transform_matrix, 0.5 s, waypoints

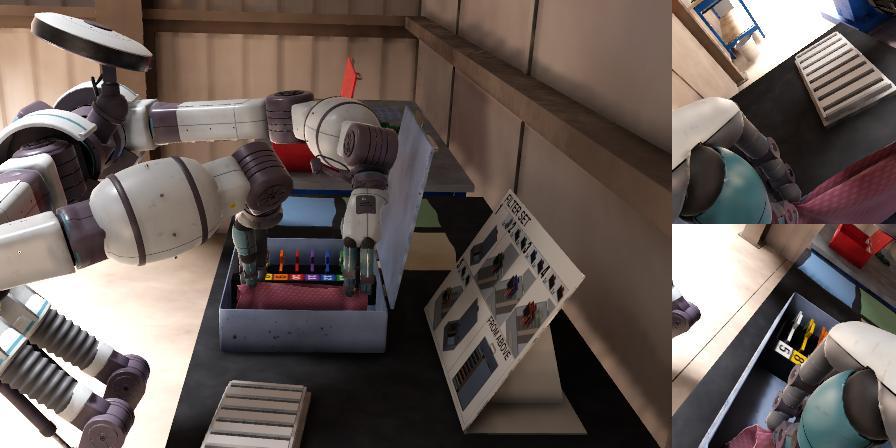R 500 -412 986, -1 0 -100, -1 100 0, 0, tips 20 57 150, 31 67 154, 6 68 153. L 687 -419 980, -1 0 -100, 2 100 0, 0, tips 22 -53 150, 32 -70 154, 6 -68 152. Base. Camera 593 -1654 1535, 4 94 -34, 100 -3 3
right matrix: -1.000 -0.011 -0.006 0.500 -0.011 1.000 -0.005 -0.412 0.006 -0.005 -1.000 0.986; gripper: 0.000; thumb: 0.020 0.057 0.150; index: 0.031 0.067 0.154; middle: 0.006 0.068 0.153
left matrix: -1.000 0.017 -0.007 0.687 0.017 1.000 0.001 -0.419 0.007 0.001 -1.000 0.980; gripper: 0.000; thumb: 0.022 -0.053 0.150; index: 0.032 -0.070 0.154; middle: 0.006 -0.068 0.152
base: 0.000 0.000 0.000

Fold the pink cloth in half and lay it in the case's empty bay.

right matrix: -1.000 -0.011 -0.006 0.500 -0.011 1.000 -0.005 -0.401 0.006 -0.005 -1.000 0.977; thumb: 0.025 0.080 0.139; index: 0.029 0.048 0.145; middle: 0.007 0.062 0.149
left matrix: -1.000 0.017 -0.007 0.687 0.017 1.000 0.002 -0.408 0.007 0.002 -1.000 0.972; thumb: 0.025 -0.076 0.140; index: 0.029 -0.051 0.146; middle: 0.006 -0.063 0.150
